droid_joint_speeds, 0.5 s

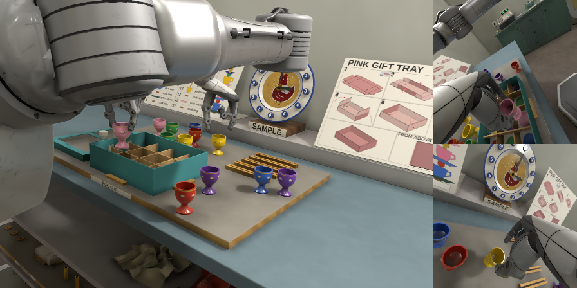R joints 86 36 -73 71 -125 95 -83, 743 -122 103, 0 0 -100, 68 -73 0, 33, tips 13 17 134, 16 84 135, 7 47 80, -11 43 71. L joints 72 54 -60 133 91 -59 -1, 471 22 142, 0 0 -100, 4 100 0, 22, tips 14 -25 134, 17 -77 135, 7 -49 67, -11 -46 60. Torso joints 630. Camera -190 -458 349, 90 33 -29, 36 -93 7

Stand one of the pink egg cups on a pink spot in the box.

[-0.02, -0.01, -0.01, 0.00, -0.01, -0.02, 0.01, 0.69, 0.000, 0.000, 0.000, 0.000, 0.000, 0.000, 0.000, 0.000, 0.000, 0.000, 0.000, 0.000, -0.07, -0.02, -0.05, 0.01, -0.10, 0.03, -0.01, 0.94, 0.000, 0.000, -0.002, 0.000, 0.000, 0.000, 0.000, 0.000, 0.000, 0.000, 0.000, 0.000, 0.000]
